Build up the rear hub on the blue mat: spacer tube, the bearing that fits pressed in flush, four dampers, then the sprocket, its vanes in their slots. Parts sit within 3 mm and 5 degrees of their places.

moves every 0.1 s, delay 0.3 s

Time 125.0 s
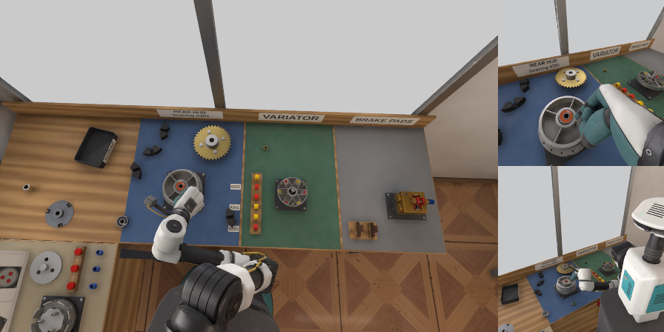C571 R449741309463584540574500568000t521544581i517547624m506544574r490540566l478538560e512736243

hold
R486500515
R476503529
R480505526
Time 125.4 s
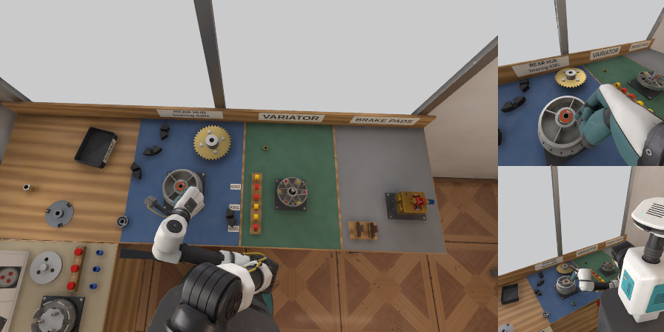C571 R449741310463584540574500568000t521544581i517547624m506544574r490540566l478538560e512736243

R492506510
R498504500
R499502498
R499500499
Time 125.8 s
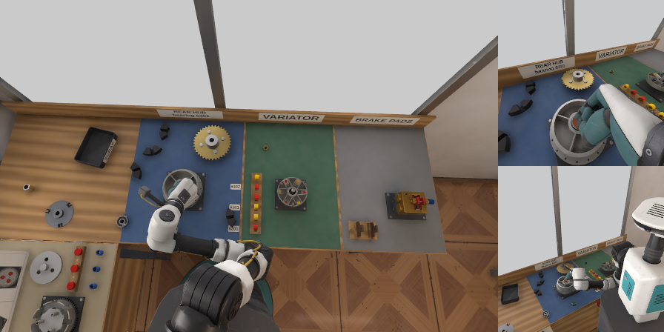C571 R442743318463584540574500568000t521544581i517547624m506544574r490540566l478538560e508736254

R498500502
R498500504
R497499504
R497498503
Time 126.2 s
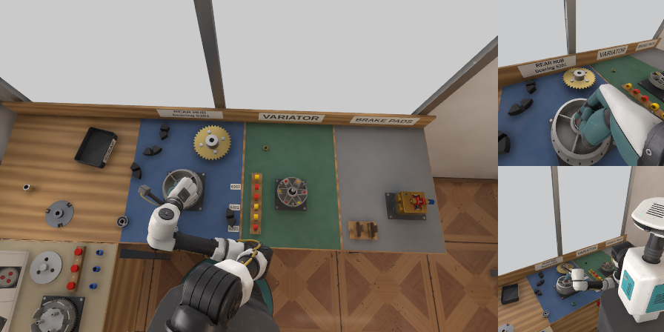C571 R442744319463584540574500568000t521544581i517547624m506544574r490540566l478538560e508736253

R498498502
R499496501
R500493498
R505492488
